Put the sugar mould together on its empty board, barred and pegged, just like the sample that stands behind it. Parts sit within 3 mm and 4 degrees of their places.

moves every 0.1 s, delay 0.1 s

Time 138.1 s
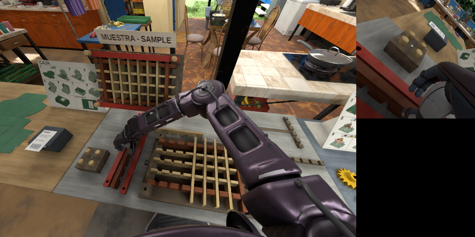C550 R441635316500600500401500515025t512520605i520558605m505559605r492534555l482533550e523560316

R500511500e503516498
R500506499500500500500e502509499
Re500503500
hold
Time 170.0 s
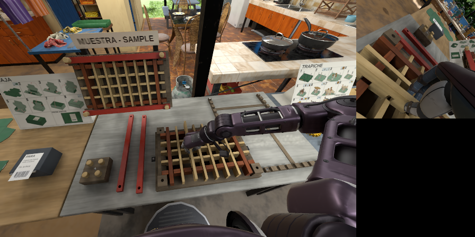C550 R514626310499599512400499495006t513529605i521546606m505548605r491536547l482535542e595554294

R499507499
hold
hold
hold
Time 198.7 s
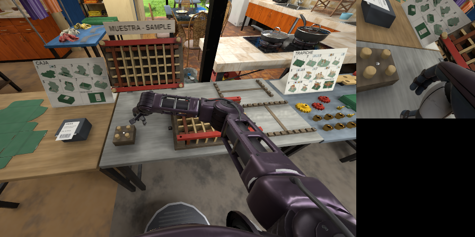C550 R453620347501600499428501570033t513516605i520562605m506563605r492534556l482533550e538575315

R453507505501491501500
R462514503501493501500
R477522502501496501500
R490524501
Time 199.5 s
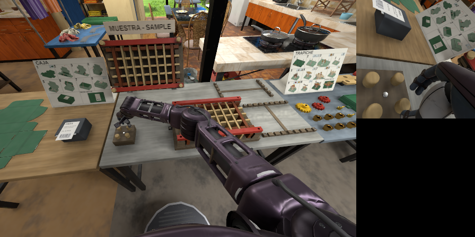C550 R434630349500600500420500560033t513516605i520562605m506563605r492534556l482533550e514577309

hold
hold
hold
R501500499
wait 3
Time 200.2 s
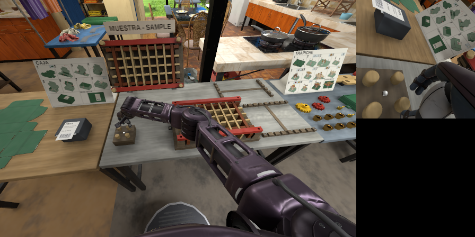C550 R434630349500600500420500560033t513516605i520562605m506563605r492534556l482533550e514577309

R499507498500499499500
R499514498
R500515499
R500511499
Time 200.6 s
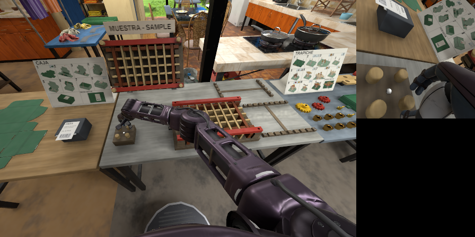C550 R434634349500600500420500560033t513516605i520562605m506563605r492534556l482533550e513579308

R500506499
hold
hold
Rt500505500i500496500m500495500
hold
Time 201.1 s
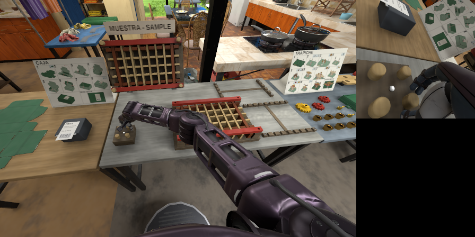C550 R434636349501600500420500560033t513516605i520562605m506562605r492534556l482533550e513580307

Rt500505500i500496500m500495500
Rt500505500i500496500m500495500
Rt500504500i500496500m500495500
Rt500504500i500496500m500495500
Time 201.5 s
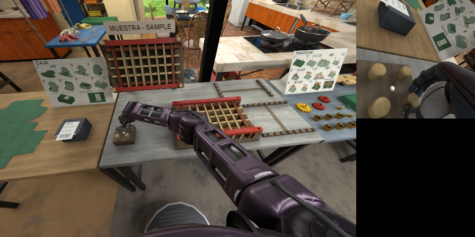C550 R434636349500600500420500560020t513523605i520556605m506555605r492534556l482533550e513580307

Rt500504500i500496500m500495500
Rt500499500i500496500m499500500
Ri500495500
Rt500503499i500499500m500497499
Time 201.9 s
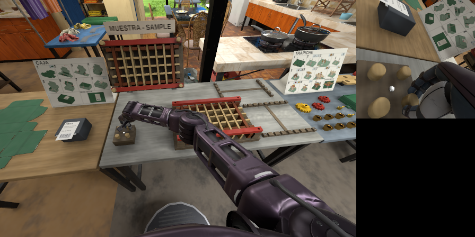C550 R434636349500600500420500560018t513523605i520552605m505554606r492534556l482533550e513580307

Rt501510498i500499499m500495498r500500499l500500499
Rt501511498r500500497l500500498
R500498499t500509498l501500498
R500488499i499497499l501500498
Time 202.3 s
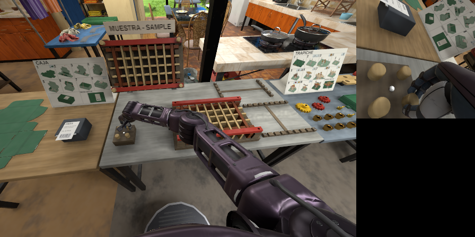C550 R434636349500600500420500560015t513525605i520553605m505553605r492534554l482533549e513580307

R500477499m500495498r500500498l501500498
R500469499r500500498l500500498e506482508
R501464499r500500498l500500498
R503457499r500500498
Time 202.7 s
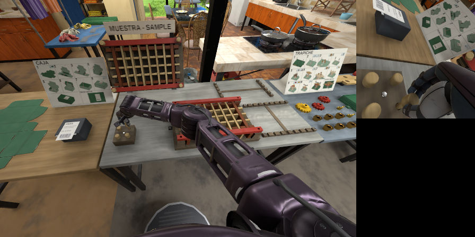C550 R434625349500600500420500560015t513525605i520553605m505553605r492534551l482533546e515574310

R508453498t500508498m500494498r500501498l500501498e516473511
R525462498i500496499e530477514
R542476497t500509497e547487513
R554490497t500510497r500501498l500501499e557497509
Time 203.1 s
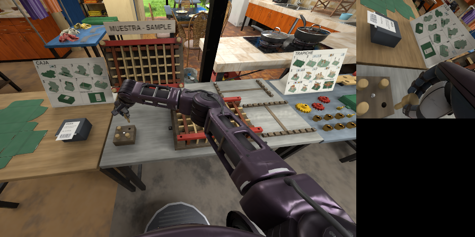C550 R441610349500600501420500560015t513525605i520553605m506553605r492535549l482534544e522567314

R556497496l500501499e558501504
R556500496m499494498e556501500
R556501496e555500496
R555501496
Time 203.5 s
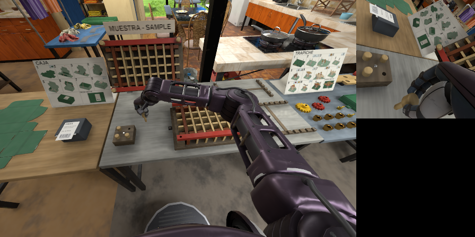C550 R464608347500600501420500560015t513525604i520552605m505553605r492535548l482535543e545566316

R555501496
R555501496
R555501496
R556501496r499501499l500500499
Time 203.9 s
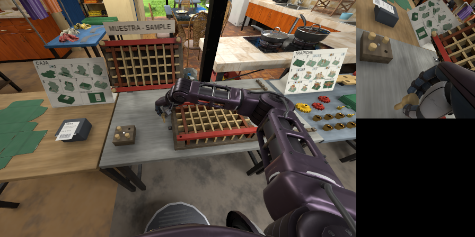C550 R487608346500600501420500560015t513525604i520552605m505553606r492535548l482535543e567566312

R556501496
R555500496e543493473
R555500496e542490470
R554499496
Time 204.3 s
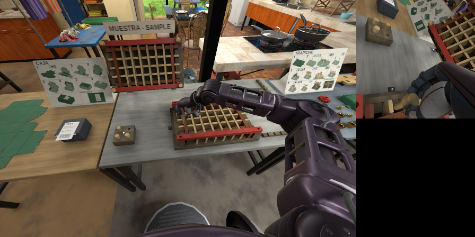C550 R510609345500600500420500560015t513525604i520552605m505553606r491536547l482535543e586565302

R554500496
R555500497
R555500497
R554500497
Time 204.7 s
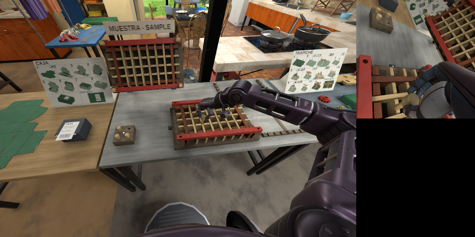C550 R533609344500600501420500560015t513525604i520552605m505553606r491536547l482535543e600562288

R554500497
R553499497
R554499496
R554499497
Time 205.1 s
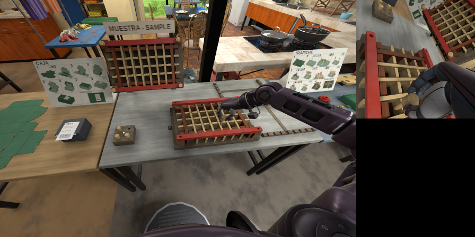C550 R556609343500600500420500560015t513525604i520552605m505553606r491536547l482535543e609559276

R555500497
R554500497500500500500
R554500497
R555500497
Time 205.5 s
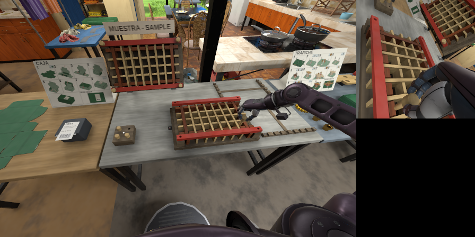C550 R582609342500600500420499560015t513525604i520552605m505553606r491536547l482535543e613557265

R552501497
R542505497
R529510498
R515508499
